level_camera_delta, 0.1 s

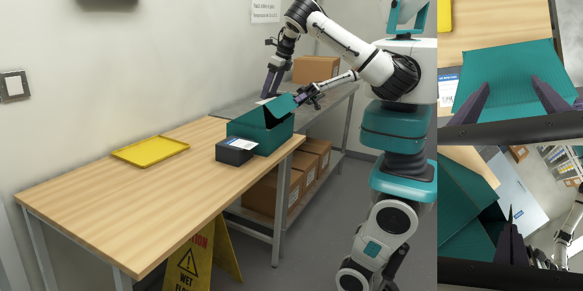R 341 357 1370, -55 0 -84, 58 -72 -38, 2. L 212 308 1317, -26 95 17, 55 0 84, 88. Base. Camera 536, 0 38 92, 100 1 0

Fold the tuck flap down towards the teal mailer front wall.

R498507501507500510498 L503503499500500500500 B500500500
